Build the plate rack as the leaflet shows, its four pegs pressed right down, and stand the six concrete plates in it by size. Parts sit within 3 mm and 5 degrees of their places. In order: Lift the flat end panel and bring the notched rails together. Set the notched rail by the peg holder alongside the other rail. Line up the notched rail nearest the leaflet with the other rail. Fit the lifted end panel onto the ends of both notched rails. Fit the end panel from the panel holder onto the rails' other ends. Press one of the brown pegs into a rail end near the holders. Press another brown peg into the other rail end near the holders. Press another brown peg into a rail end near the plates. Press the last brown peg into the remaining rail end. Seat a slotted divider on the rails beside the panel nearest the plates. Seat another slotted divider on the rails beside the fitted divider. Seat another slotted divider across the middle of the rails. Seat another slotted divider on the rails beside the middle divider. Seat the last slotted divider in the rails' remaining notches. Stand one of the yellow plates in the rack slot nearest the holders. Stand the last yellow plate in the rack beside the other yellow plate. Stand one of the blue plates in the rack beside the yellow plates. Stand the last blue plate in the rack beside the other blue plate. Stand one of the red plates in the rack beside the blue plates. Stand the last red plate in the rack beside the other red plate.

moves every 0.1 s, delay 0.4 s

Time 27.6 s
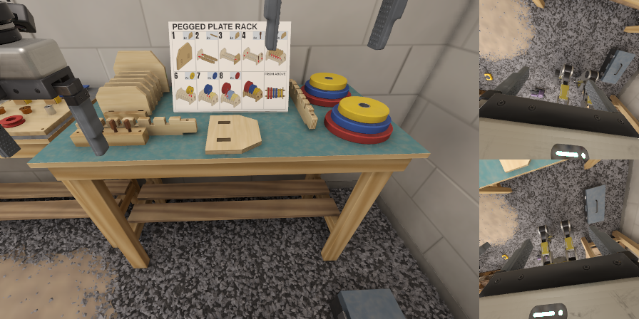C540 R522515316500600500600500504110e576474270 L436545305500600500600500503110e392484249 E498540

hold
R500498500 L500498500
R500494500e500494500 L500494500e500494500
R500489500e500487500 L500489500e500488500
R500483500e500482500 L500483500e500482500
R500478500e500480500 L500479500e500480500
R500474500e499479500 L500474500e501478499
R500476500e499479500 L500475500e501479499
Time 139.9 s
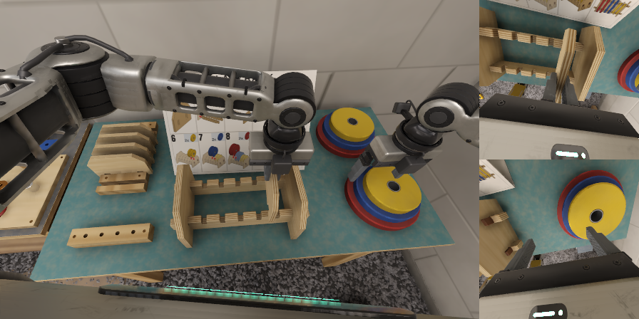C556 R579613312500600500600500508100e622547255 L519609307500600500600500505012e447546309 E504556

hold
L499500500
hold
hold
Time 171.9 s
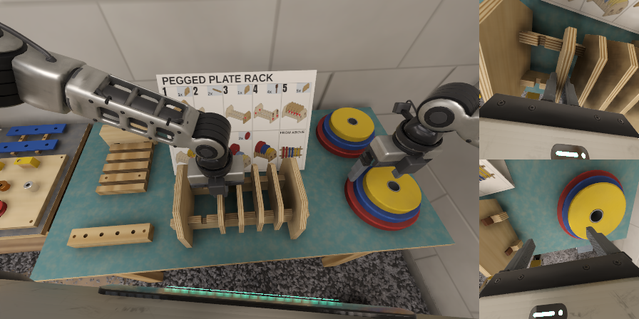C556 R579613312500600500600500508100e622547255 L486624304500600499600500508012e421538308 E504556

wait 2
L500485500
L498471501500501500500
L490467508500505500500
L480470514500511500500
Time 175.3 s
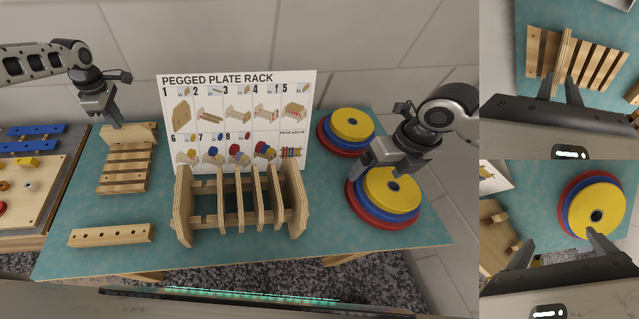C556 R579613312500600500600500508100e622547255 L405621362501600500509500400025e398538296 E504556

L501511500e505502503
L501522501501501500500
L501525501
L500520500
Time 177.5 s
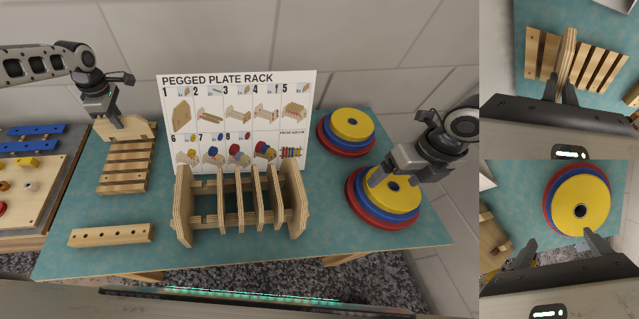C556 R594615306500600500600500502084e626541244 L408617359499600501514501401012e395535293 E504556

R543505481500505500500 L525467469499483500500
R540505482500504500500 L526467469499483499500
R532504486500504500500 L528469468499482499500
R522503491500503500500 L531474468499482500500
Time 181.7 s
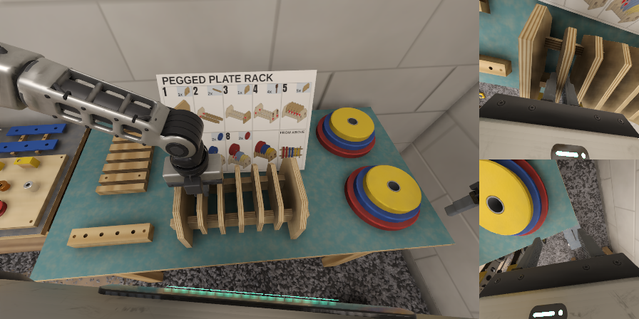C556 R629619291501600500599499488069e629529228 L475622304500600499600500508012e411534304 E504556

hold
hold
hold
L500485500e498489500
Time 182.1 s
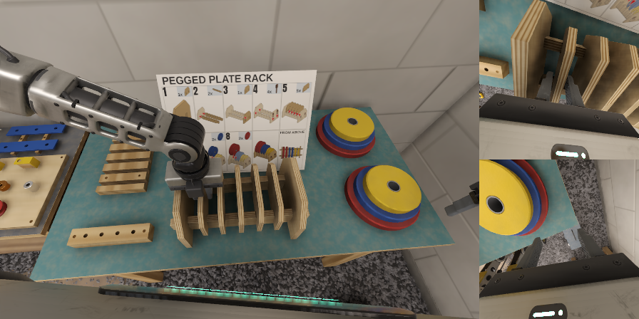C556 R629619291501600500599499488069e629529228 L475624304500600499600500509025e411535304 E504556

L502470500500501499503e494479499
L511461500500502496500e495478499
L521458500500503493503e498480499
L531459499500504490500e500485500
Re500502500 L537461499500504487504e504488501
L540461499500505486500e505489502
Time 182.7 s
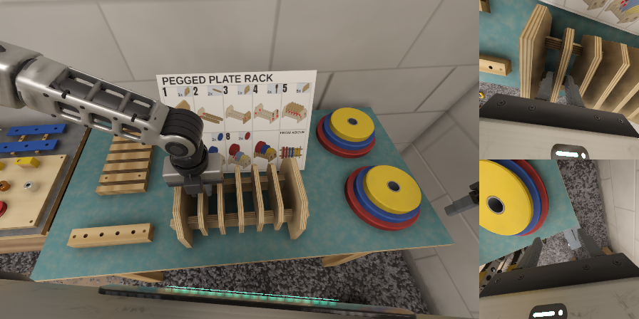C556 R629619291501600500599499488069e629529228 L476616304501600499600499508028e410529304 E504556

L541461500500505486504e507489503
L540463499499505486500e509492503
L540462499499505486504
L538463499500505486500
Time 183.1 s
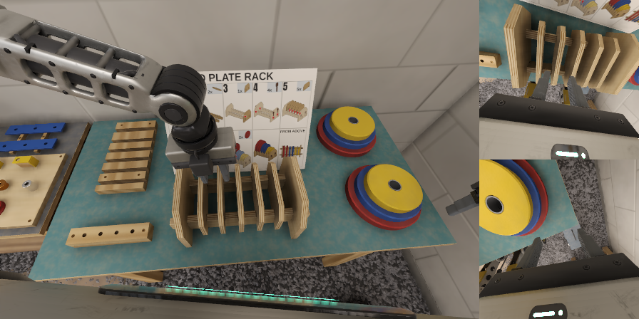C556 R629619291501600500599499488069e629529228 L492595304521598499598479501035e411522304 E504556

L535465500500505487500
L528472500500504490500
L519481500500502493500
L510490499500501496500
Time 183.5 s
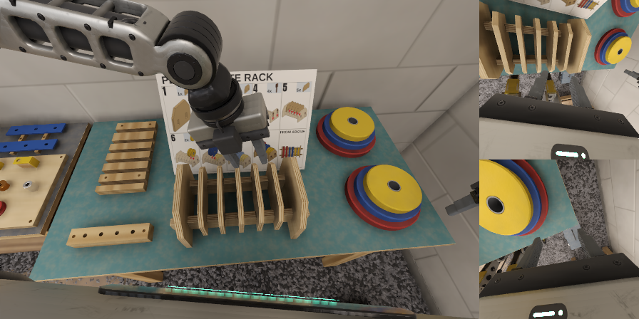C556 R629619291501600500599499488069e629529228 L508580303538592497592462495043e416519306 E504556

hold
hold
hold
hold
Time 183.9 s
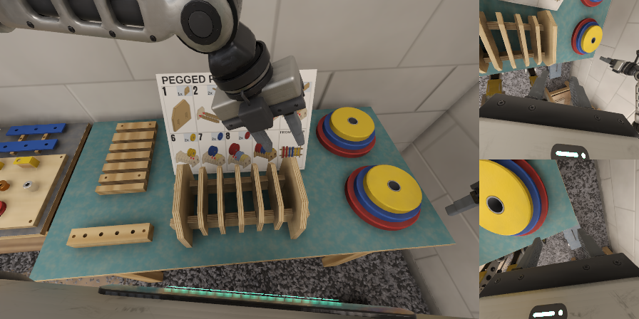C556 R629619291501600500599499488069e629529228 L518569303550587495586450490043e419518307 E504556

hold
hold
L499501500
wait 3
B500500505
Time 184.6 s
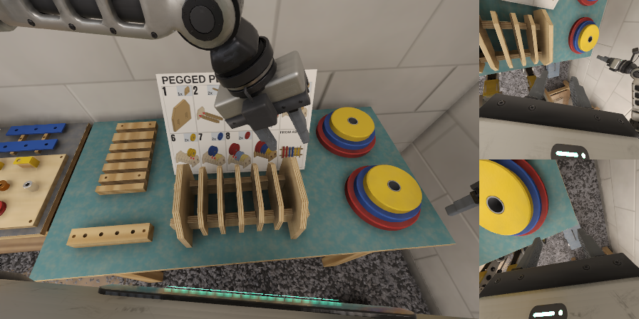C556 R629619291501600500599499488069e629529228 L518569303550586495586450490043e419518307 E504556

B500500519
B500500537
R499500501 L499500501 B500500550
B500500552
R500500501 B500500545
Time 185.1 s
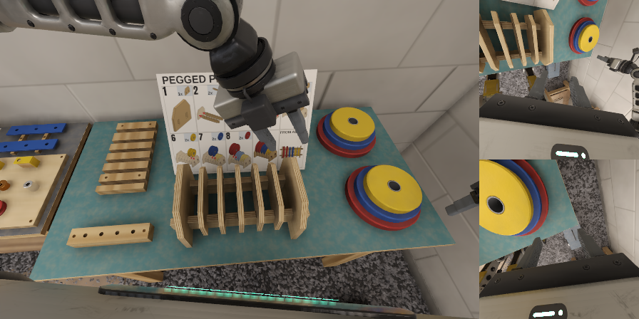C556 R629619291501600500599499488069e628529228 L518569303550586495586450490043e419518307 E504556

B500500530
hold
R501500498 L501500499
hold
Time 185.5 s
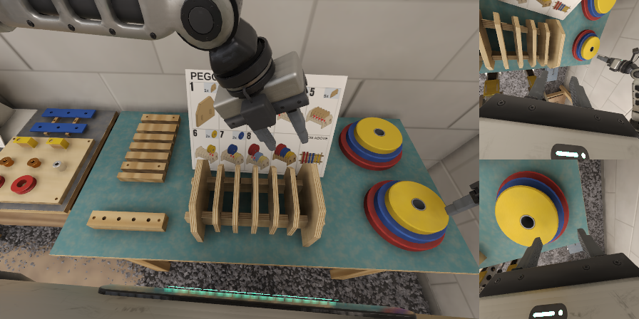C556 R629619291501600500599499488069e629529230 L518569303550586495586450490043e417518306 E504556

hold
L500500501
hold
hold
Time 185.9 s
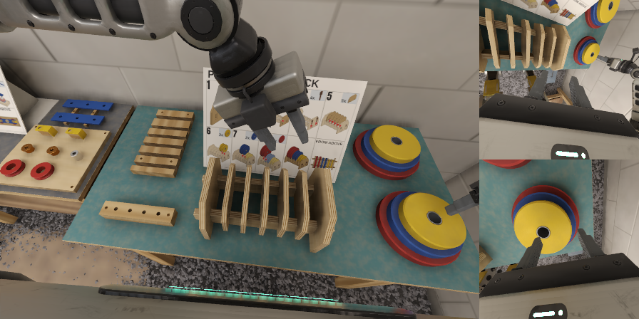C556 R629619291501600500599499488069e629528228 L518569303550586495586450490043e419518307 E504556

R500506500
R499512501
R499513501500500501500
R500511501
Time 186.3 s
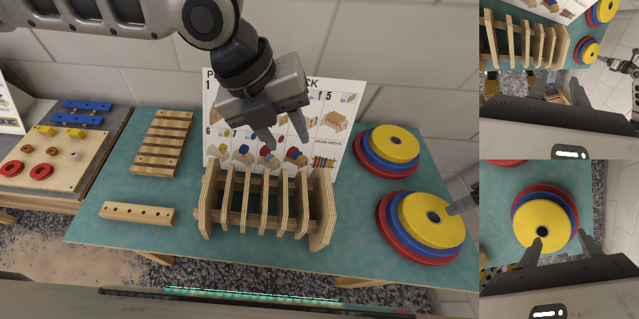C556 R629619291501600500599499488069e629528228 L518569303550586495586450490043e419518307 E504556

hold
R500502500
hold
hold
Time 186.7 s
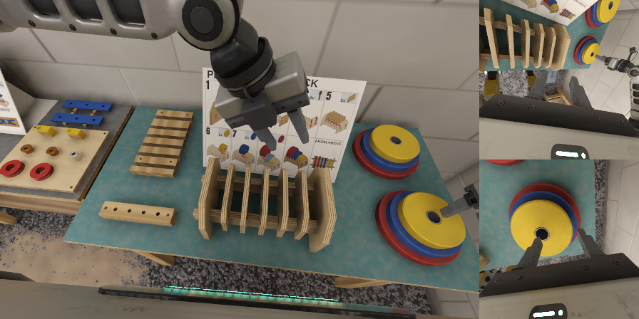C556 R628624291500600500599500488069e629531230 L518569303550586495586450490043e419518307 E504556

hold
R500512500
R500524500
R500526499
R500521500
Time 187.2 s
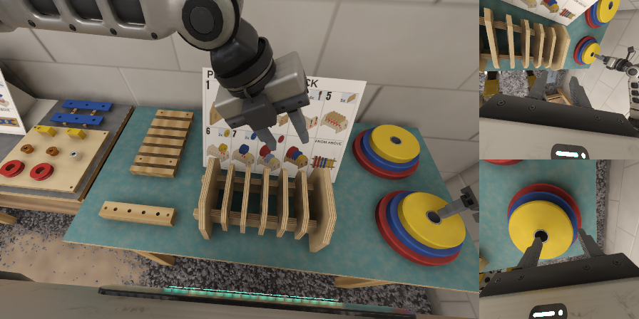C556 R629624291500600500599500488069e629531230 L518569303550586495586450490043e419518307 E504556

R500513500
R500504500
hold
R500499500500500500460
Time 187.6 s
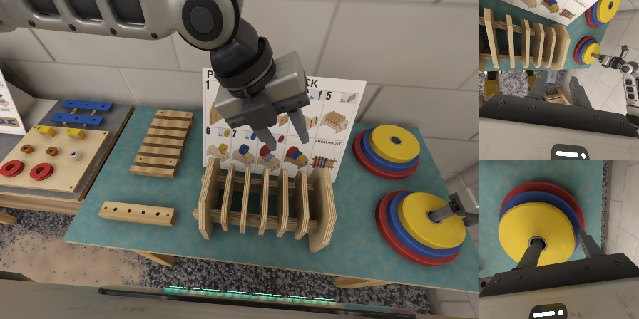C556 R628634291500600500599500488069e628536233 L518569303550586495586450490043e419518307 E504556

R500500500500500500460
R500500500500500500460
R500500500500500500490
R500500500500500500490
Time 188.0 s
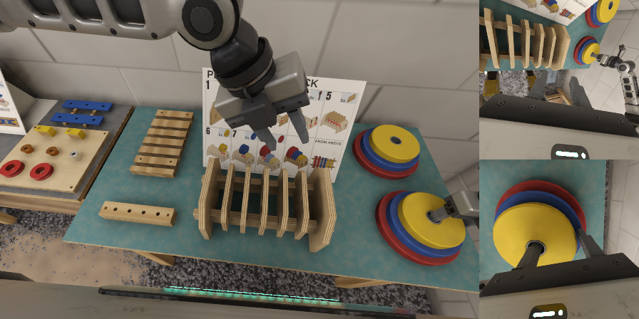C556 R629635291500600500599500488059e628537234 L518569303550586495586450490043e419518307 E504556

R500500500500500500490
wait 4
R498488500 L501495501
R493476501500500502500 L502492501
R476469505501501508500 L501493500
R458468506502501514500
R449471507502500517500
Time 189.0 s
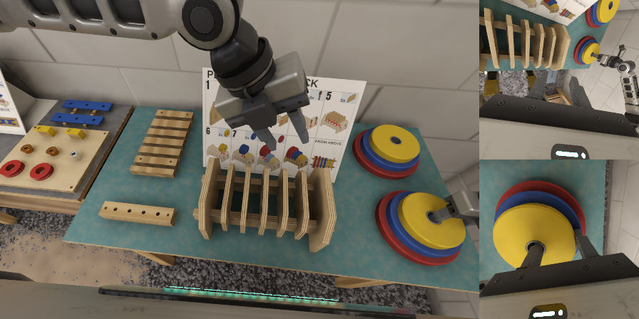C556 R628634291500600500599500488059e628536233 L519568303550586495586450490043e419518307 E504556

R448474507502500517500
R448475507503500517500
R448474507503500518500
R447474507502500518500
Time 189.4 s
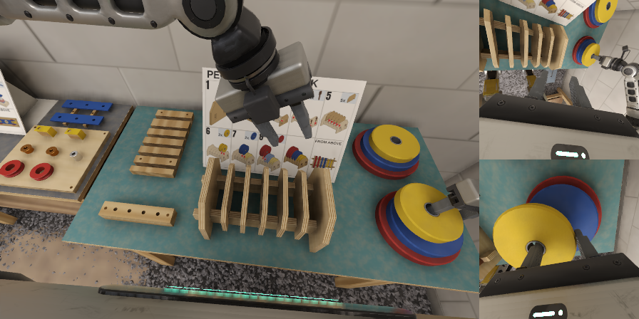C556 R613622293484599501598516488059e629531230 L519567303550586495586450490043e419517307 E504556

R447474507502500517500
R448474507503500517500
R449474507503500518500
R448474507502500518500
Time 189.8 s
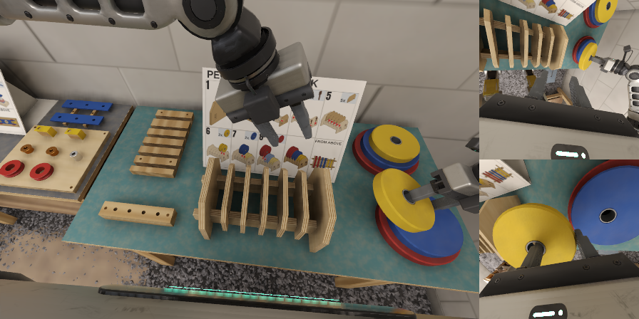C556 R590612296461592504591540489059e629531230 L519567303550586495586450490043e419517307 E504556

R447476507502500518500
R447480507503500518500
R447485506503500518500
R448490506502500517500e495520519
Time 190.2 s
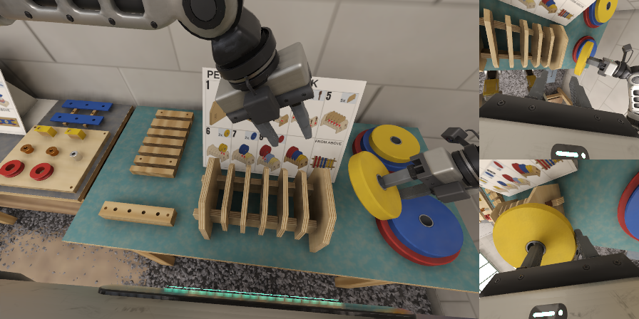C556 R565601299437577507577563490059e628533233 L519567303550586495586450490043e419517307 E504556

R453495506502500516500e493522520
R465498504502500512500e494518514
R477500502501500508500e495513510
R487500501501500505500
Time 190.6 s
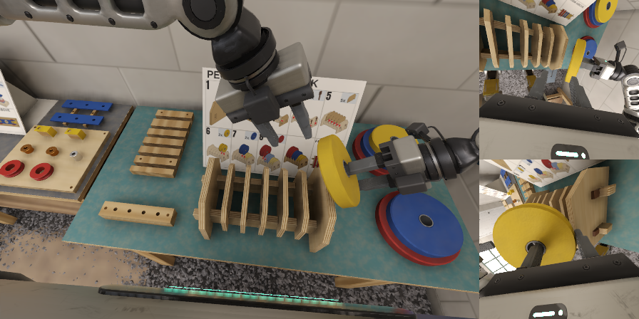C556 R545596301422562509561579492059e627541239 L519567303550586495586450490043e419517307 E504556

R494499501501500503500
hold
hold
hold
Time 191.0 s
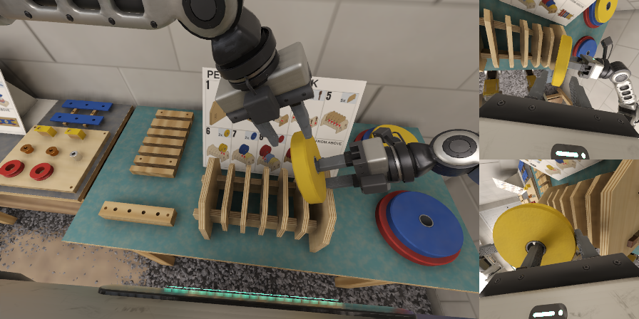C556 R533596302415551510551586494059e625547244 L519567303550586495586450490043e419517307 E504556

R500498500500500502500
hold
hold
hold
hold
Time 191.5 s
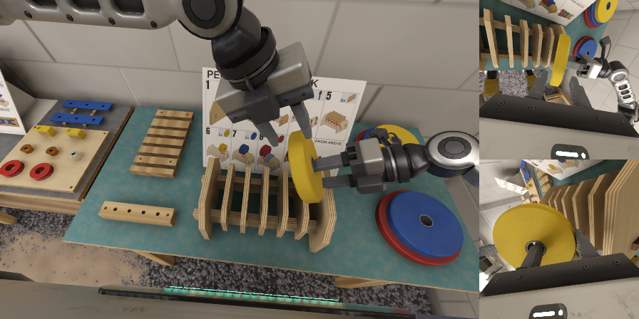C556 R533596302414550510550586494059e625547244 L519567303550586495586450490043e419517307 E504556

hold
R499497499
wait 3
L506512500499499501500
L512523499
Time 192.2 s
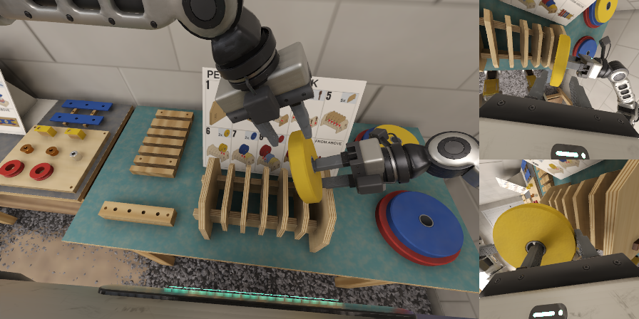C556 R532596302414550510550586494059e625547244 L519567303550586495586450490043e419517307 E504556

L514525499
L512521498
L507512499
hold
hold
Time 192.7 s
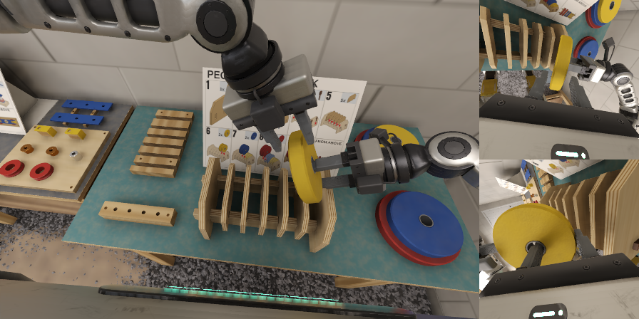C556 R533596302414550510550586494059e625547244 L522573303549587494586450491043e424521309 E504556

L500499499500500500460
L500499499500500500460
L500499500500500500474
hold
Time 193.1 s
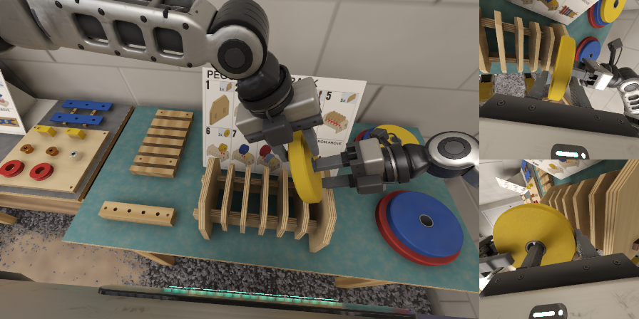C556 R533596302414550510550586494059e625547244 L525578303549587494586450491043e426523309 E504556

hold
hold
hold
hold
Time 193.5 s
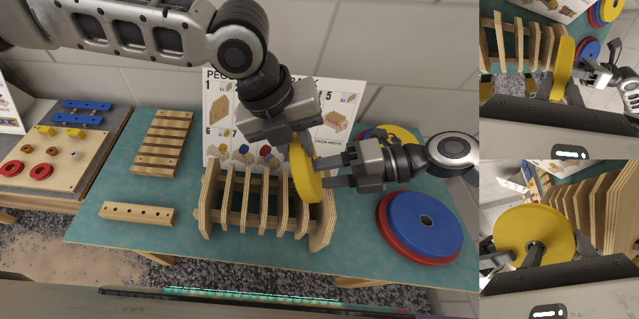C556 R532596302414550509549587494059e625547244 L525577303549587494586450491026e426523309 E504556

hold
hold
hold
R500498500501501500500
hold
L500499499
hold
R500500500500500500511
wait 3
L500496500
